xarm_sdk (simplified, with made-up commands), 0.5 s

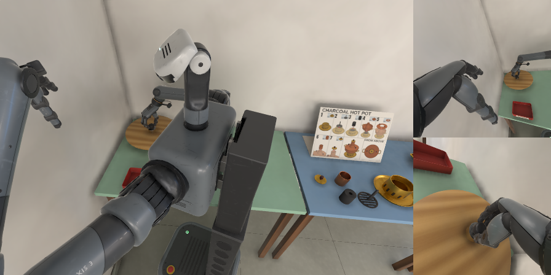R 506 -402 854, 0 0 -100, 60 80 -1, 28, tips 16 23 124, 25 68 125, 6 67 125, -13 42 57. L 360 150 1381, 0 -33 -94, -77 61 -21, 96, tips 17 13 122, 29 -106 123, 6 -107 125, -18 -107 121. Base. Camera -117 413 1678, 23 -70 -68, -94 -35 5
right.set_servo_cartesian([506.1, -401.5, 854.2, -179.7, 0.0, 143.1])
right.set_gripper_position(246)
right.move_thumb(16.1, 23.3, 123.7)
right.move_index(25.4, 67.9, 124.8)
right.move_middle(5.6, 67.4, 124.7)
right.move_ring(-13.5, 42.0, 56.5)
left.set_servo_cartesian([360.3, 149.6, 1381.1, -167.2, -14.6, -131.7])
left.set_gripper_position(850)
left.move_thumb(16.9, 12.6, 122.0)
left.move_index(29.1, -106.0, 123.5)
left.move_middle(5.6, -106.9, 124.6)
left.move_ring(-18.0, -107.0, 121.0)
base.move(0.0, 0.0, 0.0)

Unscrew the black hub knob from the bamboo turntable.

right.set_servo_cartesian([506.4, -400.9, 852.7, -179.4, 0.0, 102.2])
right.set_gripper_position(359)
right.move_thumb(17.0, 17.7, 123.7)
right.move_index(26.6, 75.5, 124.8)
right.move_middle(5.6, 73.7, 124.6)
right.move_ring(-13.5, 41.0, 61.5)
left.set_servo_cartesian([360.5, 149.5, 1381.1, -167.3, -14.6, -131.7])
left.move_thumb(16.8, 12.6, 122.0)
